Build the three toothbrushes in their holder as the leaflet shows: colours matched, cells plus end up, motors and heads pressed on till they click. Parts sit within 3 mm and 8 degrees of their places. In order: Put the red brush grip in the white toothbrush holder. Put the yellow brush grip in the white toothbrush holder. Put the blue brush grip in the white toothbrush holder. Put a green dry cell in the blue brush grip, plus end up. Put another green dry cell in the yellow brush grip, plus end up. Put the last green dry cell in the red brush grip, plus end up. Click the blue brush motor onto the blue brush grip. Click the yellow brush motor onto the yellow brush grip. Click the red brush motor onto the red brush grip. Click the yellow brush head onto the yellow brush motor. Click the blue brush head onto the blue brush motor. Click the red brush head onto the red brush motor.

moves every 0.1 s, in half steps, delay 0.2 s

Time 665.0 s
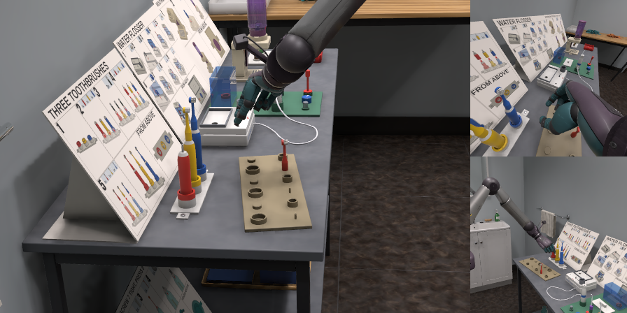C524 R499645635449586502501498600013t515527624i515566625m506543574r490540566l479539559e584534601

R608556508
R587554500
R563546496
R540532496498500499500
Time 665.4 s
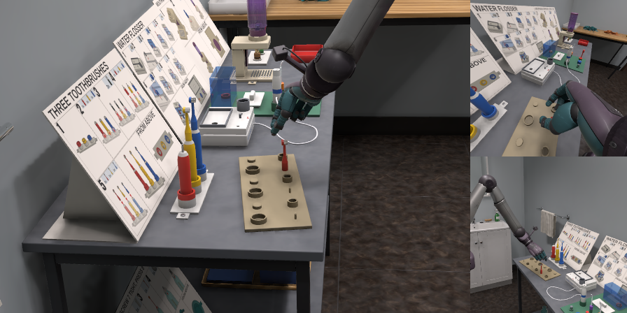C524 R518653637450586501501499600013t515527624i515566625m506544574r490540566l478539560e586533599

hold
hold
hold
R504500501
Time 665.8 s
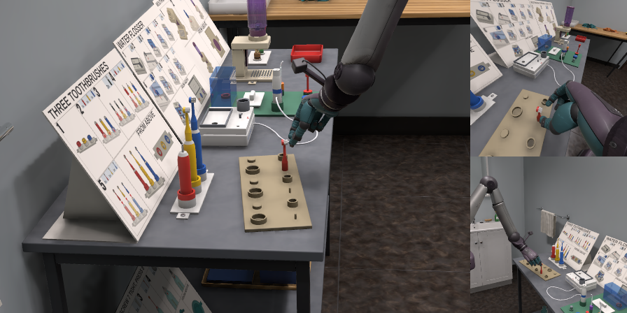C524 R524658636450587500501500600013t515527624i515566625m506544574r490540566l478539560e584534599

hold
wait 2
R491516502
R481532501t500505500i500495500
R475544502
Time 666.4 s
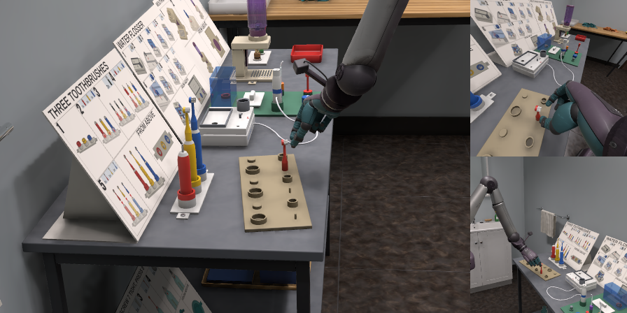C524 R524660636450587500501500600013t515527624i515566625m506544574r490540566l478539560e584534599

R475542502t500505500i500495500
R483528502t500504500i501494500
Rt500504500
Rt500504500i501494500
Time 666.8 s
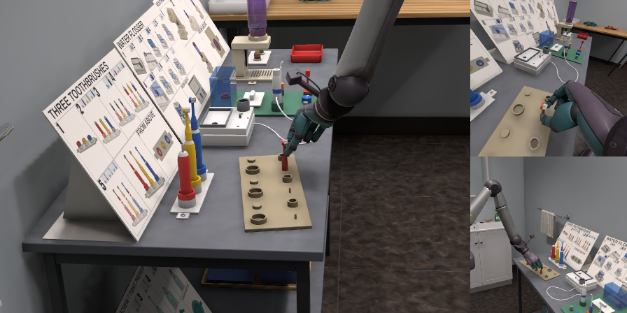C524 R520665637450587500501500600005t515532624i516561626m506544574r490540566l478539560e578540599

Rt499504500i500494500
Rt500501500i500498500
Rt500505498i501495498m500500499l500500499
Rt501510496i502491495m500500497r500500497l501501498
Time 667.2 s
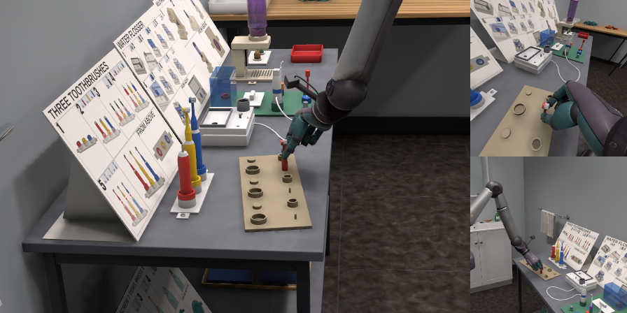C524 R520666637450587500501500600000t515535625i516556626m506544574r490540566l478539560e577541600

Rt501514495i502487495l501501497
Rt501513496i502488495m500500497r500500497
Rt501512496m500500497r500500497l501500498
R502496501m500500497r500500497l500500498
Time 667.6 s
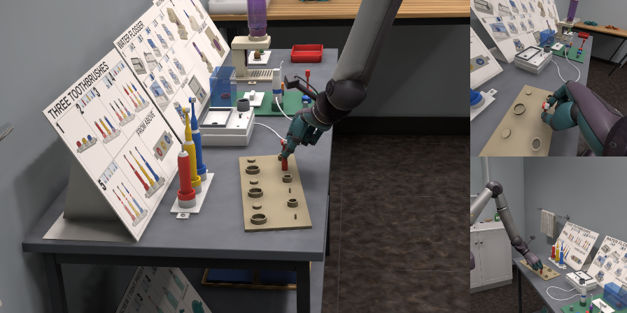C524 R520666637450587500501500600000t515536624i516556625m506544571r490540563l479540557e577541600

R502476501m500500497l500500498
R498452499m500500497r500500497l500500498
R481432487502504501500
R461422469502506501500m500500497r500501497l500501498
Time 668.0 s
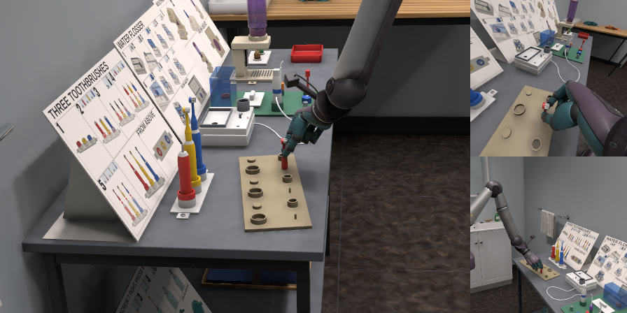C524 R519663637450587500501500600000t515536624i517556625m506544568r490540560l479540555e579539599

R435424448500508500500
R417428430500508500500m500500497l500501498
R405434421498508499500
R398438417498508499500t502512496m500501498r499501499l500501498
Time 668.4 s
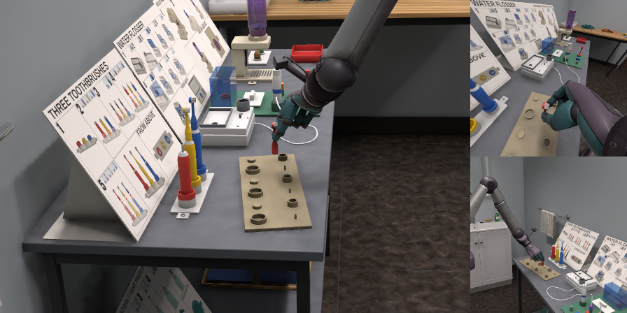C524 R511651630450586503505499600000t515536624i517556625m506544565r490541558l478541552e584534597

R397442414498508499500
R395444414500508500500
R395444414500508500500r500502499
R397446414
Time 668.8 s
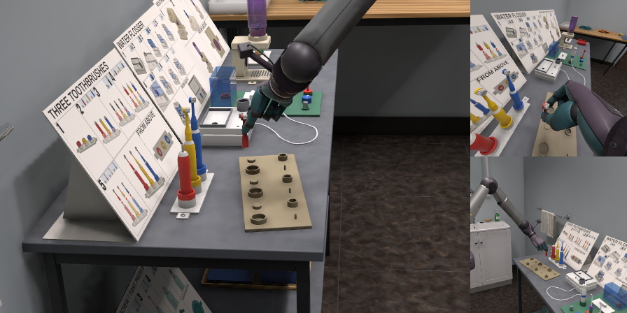C524 R494642617450587505509500600000t516536624i517556625m506545563r490542557l478542551e582536595

R403448422500506500500
R411452429500506500500
R430462446
R450472462
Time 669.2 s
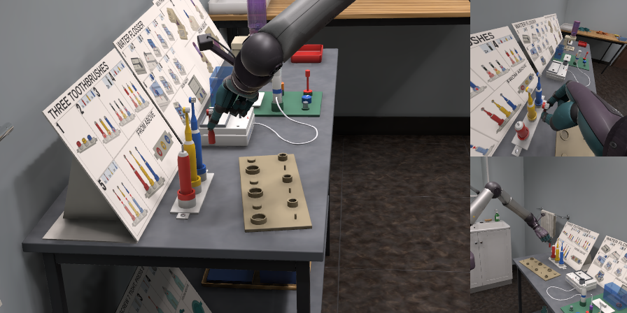C524 R478634604451587507513499599000t516536624i517556625m506545563r490543556l478542551e575544592

R471484478
hold
R497496497
R500498500499500502500
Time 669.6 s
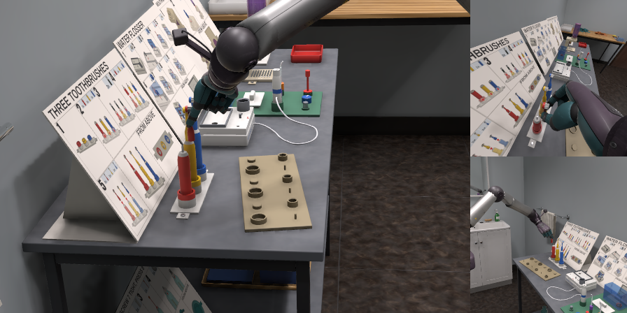C524 R472631599451587507514499599000t516536624i517556625m506545563r490543556l478542550e572548590

hold
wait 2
R499498504500502500500
R495500503
R493502504499504502500
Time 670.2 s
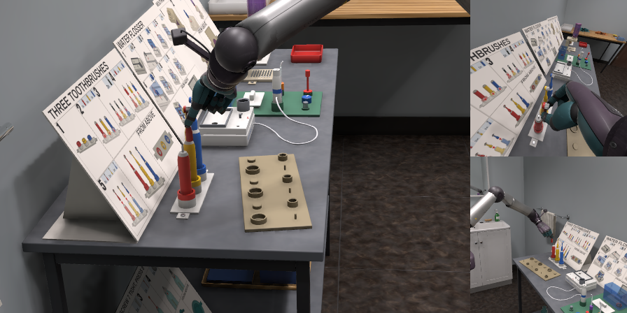C524 R471631599450587507514500599000t516536624i517556625m506545563r490543556l478542550e572548590

R489502503
R488502505499504504500
R489502503499504504500
R491504504499504504500
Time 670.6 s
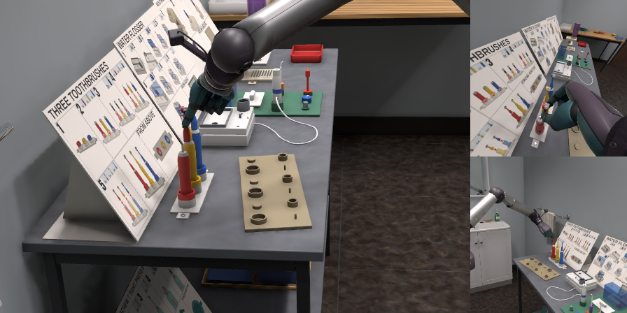C524 R470631599450586508516500599000t516536624i517556625m506545563r490543556l478542550e570550589

R491502504499504502500
R493502504499504502500
R495504503
hold
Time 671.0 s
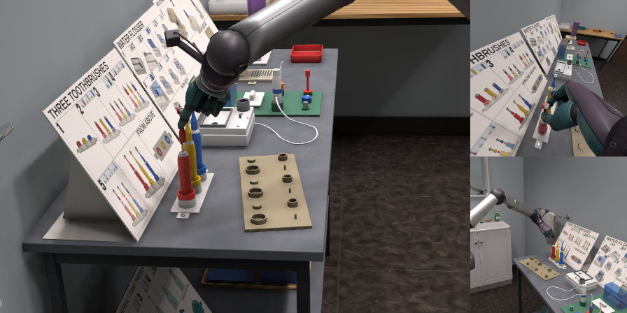C524 R468632600449586509518500598000t516536624i517556625m506545563r490543556l478542550e569552589

R501506502
R501506502
R501508502
R502506501
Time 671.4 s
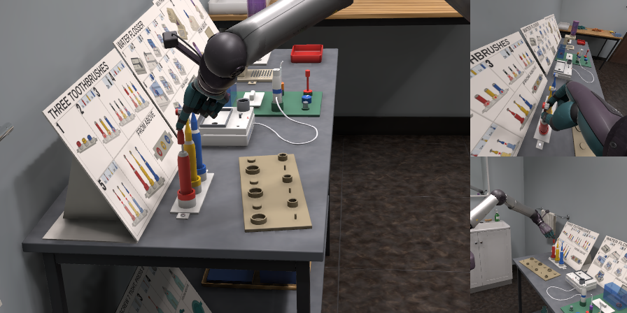C524 R467633600449585509519501598000t516536624i517556625m506545563r490543556l478542550e568553589

hold
hold
hold
hold
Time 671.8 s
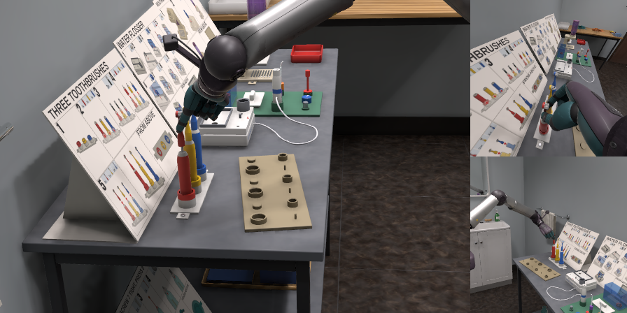C524 R467634600449585509519501598000t516536624i517556625m506545563r490543556l478542550e568554589

Rt503512496i501489496
hold
hold
hold
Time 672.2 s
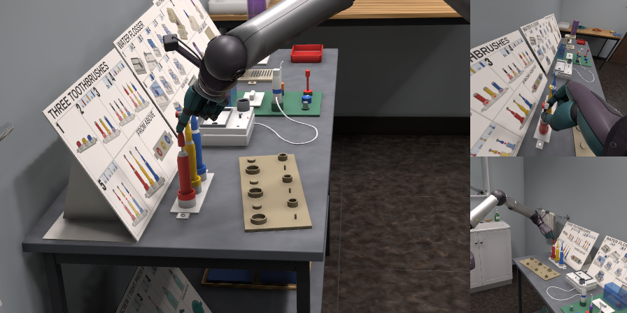C524 R467634600449585509519501598000t517536624i516556625m506545563r490543556l478542550e568554589

hold
hold
R501502502
R501506502
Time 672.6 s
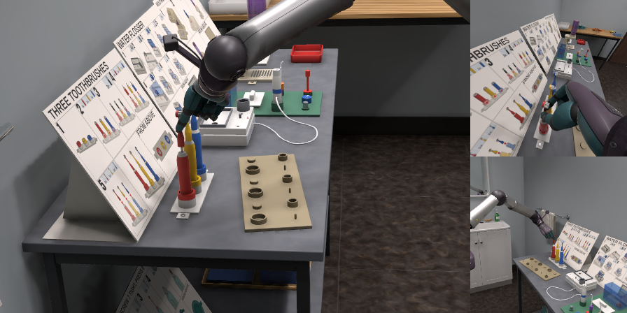C524 R467634600449585509519501598000t517536624i516556625m506545563r490543556l478542550e568554589

R501510502
R501512502
R502514501t500512496
R502516501
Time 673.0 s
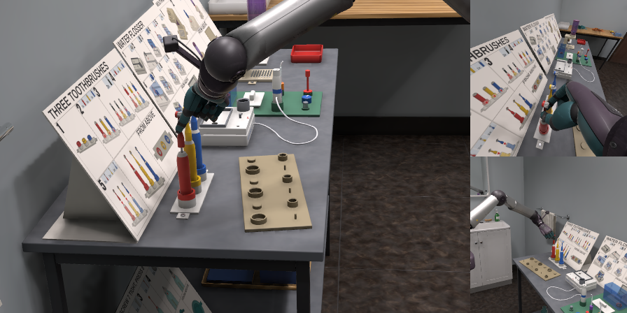C524 R467634600449585509519501598000t518536624i516556625m506545563r490543556l478542550e568554589

R502518501
R502516501
R504518501498500499500
R504520501
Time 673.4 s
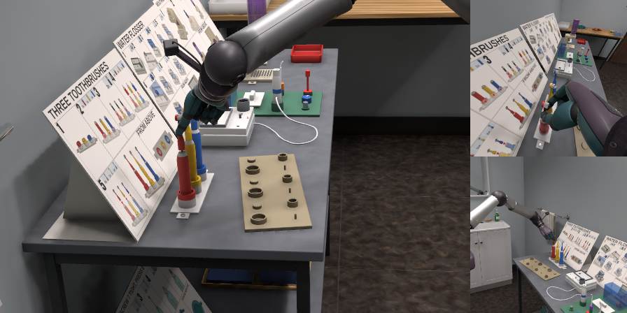C524 R467636600448585510519500598000t517536624i516556625m506545563r490543556l478542550e567555589

R502522501t499511496
R502522501
hold
hold
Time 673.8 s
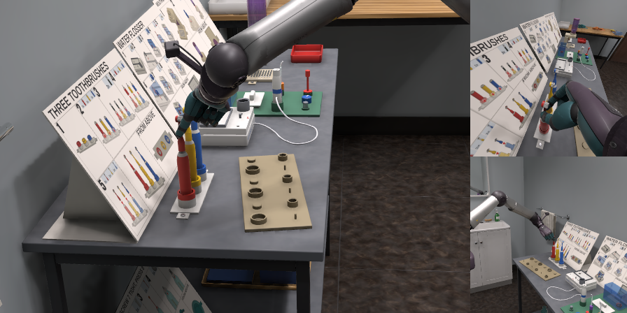C524 R467637600448585509519501598000t517536624i516555625m506545563r490543556l478542550e567555589

hold
R504508501
R504504501
R502500501
R502498501t498512497i502488496
hold
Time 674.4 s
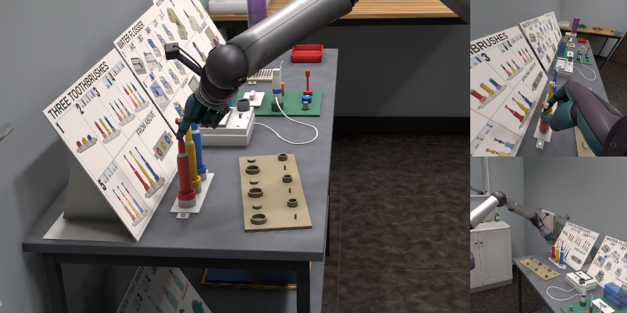C524 R467638600448585509519501598000t517536624i516555625m506545563r490543556l478542550e567555589

hold
hold
hold
hold
R501498502500498500500
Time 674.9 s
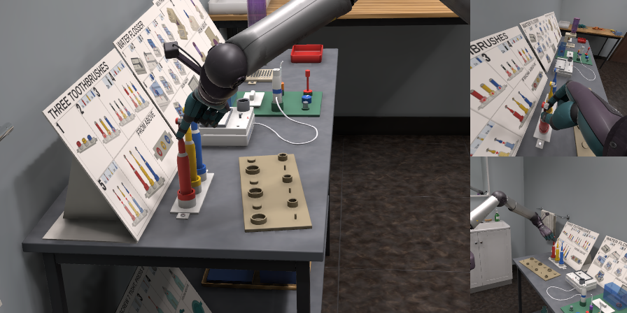C524 R467637600449585509519501598000t516536624i516556625m506545563r490543556l478542550e567555589

R503498503500488500500e508488500
R503498505500476500500t499509497i502491497
R503500505500478500500t500503499i501497499
Rt500499500i500501500
R501500502t500497500i499503500
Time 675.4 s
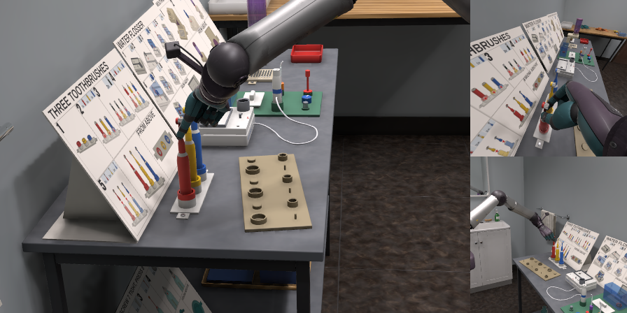C524 R467637600448585505512501599000t516536624i516556626m506545563r490543556l478542550e569552590

Rt500495500i499505500
Rt500491500i499510500m500498503r500498503l500499504
Rt500493500m500499504l500499503
Rt499496500i499505500m500499508r500498507l501498506
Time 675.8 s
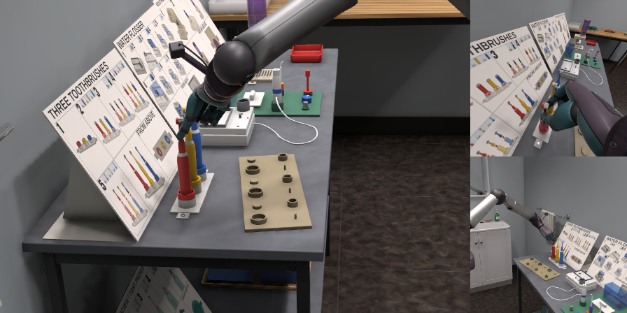C524 R467637600448585503508501600005t516532625i516560626m506545563r490543556l478542551e569552590

Rm500500505r500499504l500499503
hold
R504496501m500500502r500500502l500500502
R518492501m500500502r500500502
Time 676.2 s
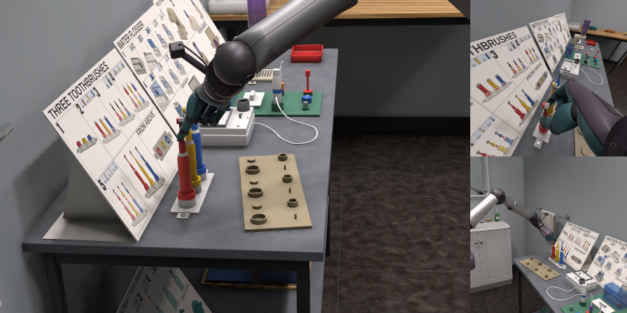C524 R467637600448585503508501600013t515527625i515567626m506543570r490541562l478540556e569552590

R539484500m500500502r500500502
R566472499m500500502r500500502l501500502
R590460497t500495500i500505500m500500502r500500502
R605446495t500492500i500509500m500500502
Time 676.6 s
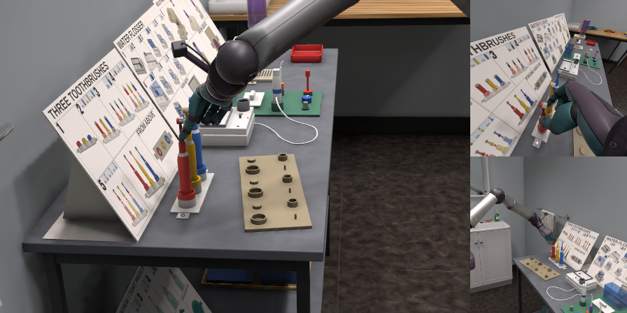C524 R470636600448585503508501600013t515527625i515567626m507543572r490541564l478540558e572547590

R607436493t500492500
R599434493
R586438494
R568452495
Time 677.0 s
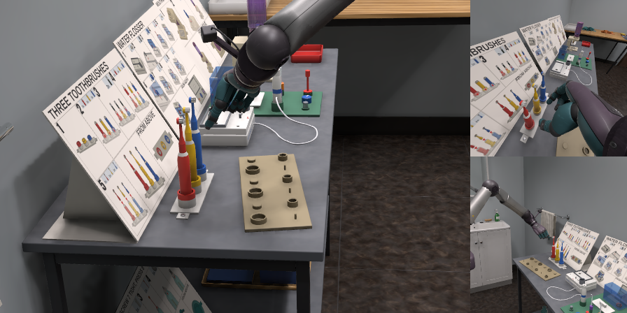C524 R486628599448585503508501600024t515519625i515575626m507543574r490541566l479539559e585534591

R551466497
R529480499
hold
hold
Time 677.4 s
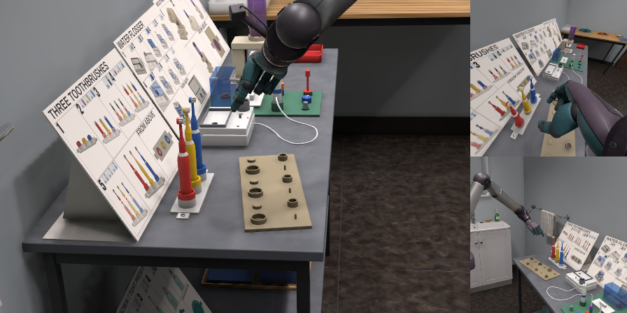C524 R496620598448585503508501600026t515518625i515576626m507543574r490541566l479539559e593528592

R504498501
hold
hold
hold
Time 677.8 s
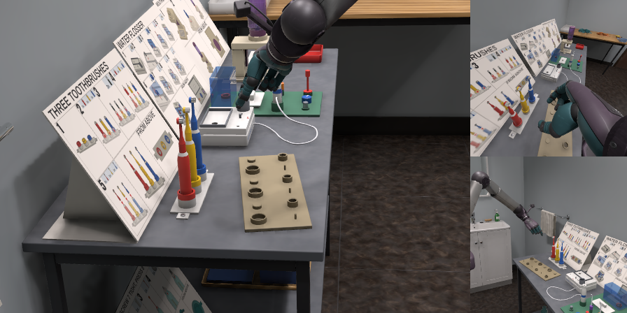C524 R497620598448585503508501600026t515518625i515576626m507543574r490541566l479539559e593528592

hold
hold
hold
hold
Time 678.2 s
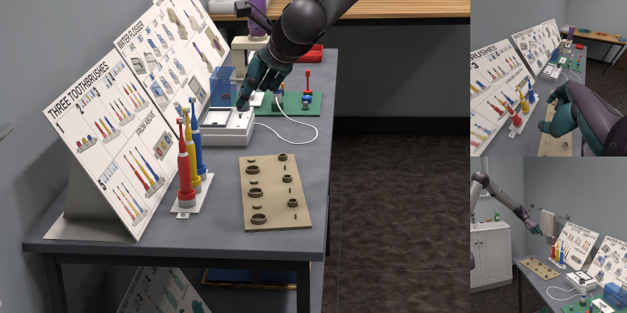C524 R497620598448585503508501600026t515518625i515576626m507543574r490541566l479539559e593528592

hold
hold
hold
hold
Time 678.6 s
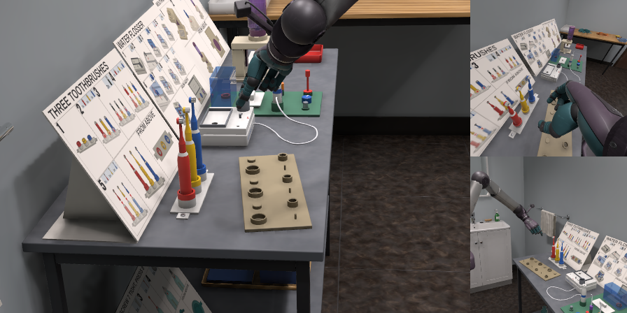C524 R497620598448585503508501600026t515518625i515576626m507543574r490541566l479539559e593528592

done
